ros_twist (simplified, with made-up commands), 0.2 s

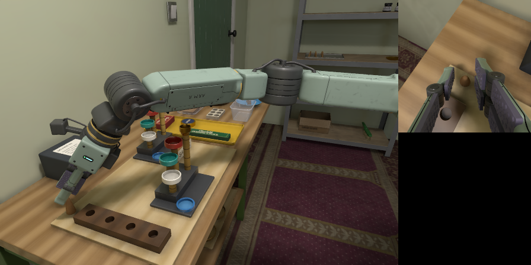R 809 579 69, 44 44 -79, 71 -71 0, 28. Camera 325 726 395, 58 -69 -43, -77 -63 -3

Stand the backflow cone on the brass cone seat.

twist: {linear: {x: 0.003, y: 0.000, z: -0.065}, angular: {x: 0.00, y: 0.00, z: 0.00}}
gripper: {position: 0.028}
